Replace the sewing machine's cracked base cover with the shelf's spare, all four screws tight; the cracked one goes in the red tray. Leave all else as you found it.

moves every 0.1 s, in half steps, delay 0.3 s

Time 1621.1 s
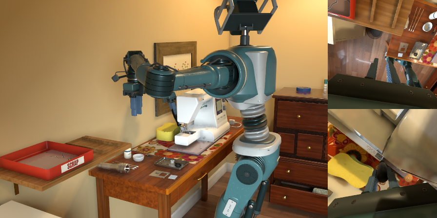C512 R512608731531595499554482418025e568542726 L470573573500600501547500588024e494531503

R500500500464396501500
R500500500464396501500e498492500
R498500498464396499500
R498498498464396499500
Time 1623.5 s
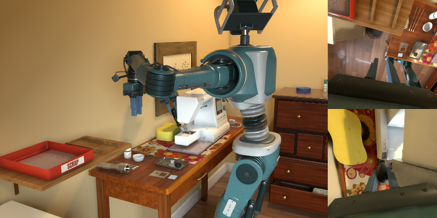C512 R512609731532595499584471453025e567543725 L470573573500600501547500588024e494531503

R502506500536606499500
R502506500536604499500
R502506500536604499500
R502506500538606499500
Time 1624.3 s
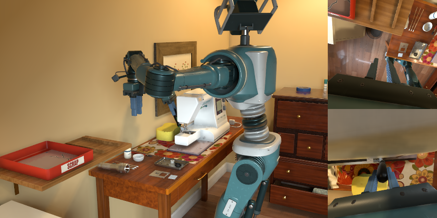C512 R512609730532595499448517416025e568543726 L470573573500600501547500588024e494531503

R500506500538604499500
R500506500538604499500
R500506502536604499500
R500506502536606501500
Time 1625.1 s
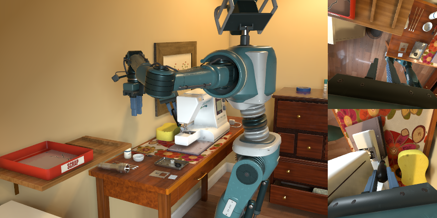C512 R511609730532595499426526562025e567543725 L470573573500600501547500588024e494531503

R502500502522562500500
R500498502506516499500
R500496500488460499500
R502496500472418501500
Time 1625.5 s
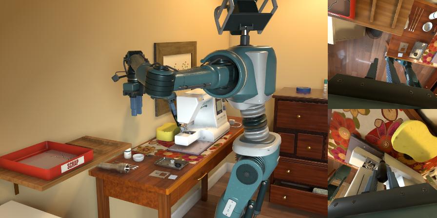C512 R511609730532595499477509597025e567543725 L470573573500600501547500588024e494531503

R502498500466400501500
R502500500466396501500
R500500498466394501500
R500498500466396499500
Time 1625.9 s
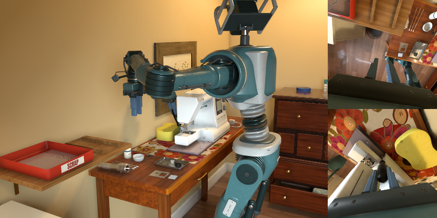C512 R511608730532595499443520580025e567543726 L470573573500600501547500588024e494531503

R500498500466396499500
R502500500464396501500
R502500502464396501500
R502500502466396501500
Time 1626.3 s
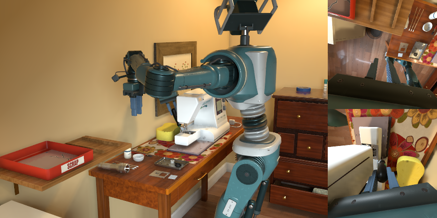C512 R512608730532595499406532510025e567543726 L470573573500600501547500588024e494531503

R500498502466396501500
R500498502466396501500
R500500502466396499500
R500500502466396499500
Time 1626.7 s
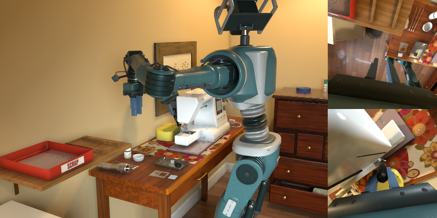C512 R512608730532595499436521426025e568543726 L470573573500600501547500588024e494531503

R500500502464396501500
R500500502464396501500
R500500502466394501500e496494500
R498500500466394499500
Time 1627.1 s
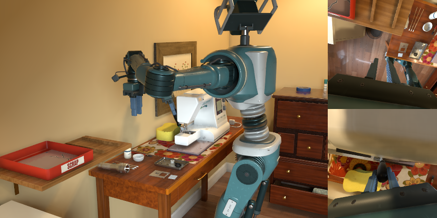C512 R512608731532595499508496400025e568543726 L470573573500600501547500588024e494531503

R498500500466396499500
R498500502464396501500
R498500502464396501500
R500500500464396501500
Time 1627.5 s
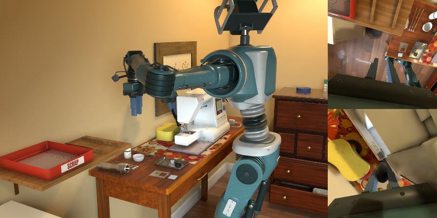C512 R512608731532595500569476432025e568542726 L470573573500600501547500588024e494531503

R498500498466396499500
R498500498464396499500
R498500500464396499500
R500500500464396501500
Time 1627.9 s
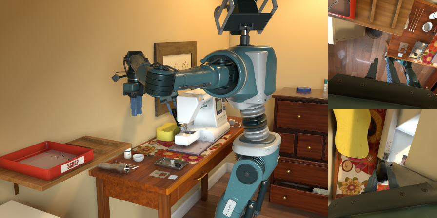C512 R511608731532595500593469518025e567542726 L470573573500600501547500588024e494531503

R500500498464396501500
R500500498466404501500
R500502498480440500500
R502506500
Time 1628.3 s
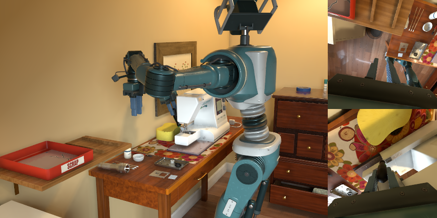C512 R511608731532595500559481579025e567542725 L470573573500600501547500588024e494531503

R502506500498496500500
hold
hold
R500504500514544499500
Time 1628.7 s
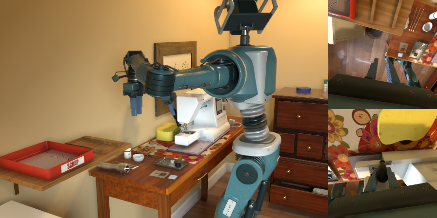C512 R511609730532595500526492596025e567542725 L470573573500600501547500588024e494531503

R500506502530588499500
R502504502536604501500
R502504502536606501500
R502504502536606501500
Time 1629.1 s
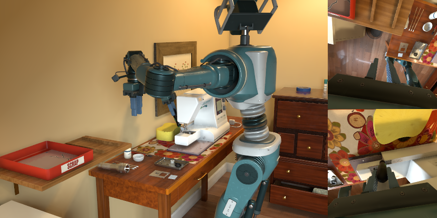C512 R511609731532595500554482582025e567543725 L470573573500600501547500588024e494531503

R502504502536606501500e504496504
R504504502536606501500
R502504502536606501500
R502504500536606499500
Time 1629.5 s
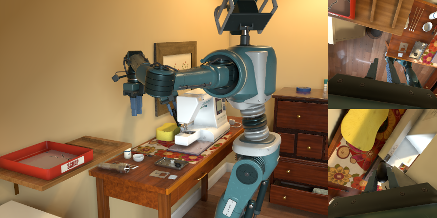C512 R511609731532595499594468514025e567542725 L470573573500600501547500588024e494531503

R502504500538606499500
R502504500538606501500
R504504500536606501500
R502504500536606501500
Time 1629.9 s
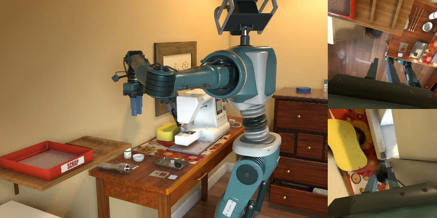C512 R512609731532595499573475436025e567542726 L470573573500600501547500588024e494531503

R502506500536606499500
R500506500536604499500
R502506500536604499500
R502506500538606499500
